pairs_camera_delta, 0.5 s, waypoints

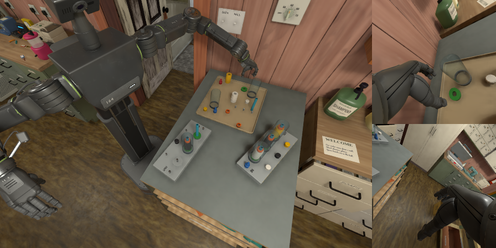R -382 194 466, 4 58 82, 75 53 -41, 81, tips 13 -10 103, 18 89 104, 3 90 105, -11 90 102, -24 88 86. L 378 -295 1012, 4 58 81, -98 17 -7, 58, tips 13 -4 105, 20 -75 106, 5 -75 105, -8 -34 56, -18 -32 50. Base. Camera 1651, -4 -58 -81

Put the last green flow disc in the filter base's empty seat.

R: position x=+0 y=+0 z=+0 rotation rx=+0.1 ry=+0.0 rz=+0.0 thumb thumb_x=+0 thumb_y=+0 thumb_z=+0 | L: position x=+4 y=+50 z=+69 rotation rx=-0.3 ry=-4.7 rz=-6.5 grip=-1 thumb thumb_x=+0 thumb_y=+0 thumb_z=+0 index index_x=+0 index_y=+0 index_z=+0 middle middle_x=+0 middle_y=+1 middle_z=+0 ring ring_x=+0 ring_y=+0 ring_z=+0 little little_x=+1 little_y=+0 little_z=-1 | base forward=+0 left=+0 turn_left=+0.0
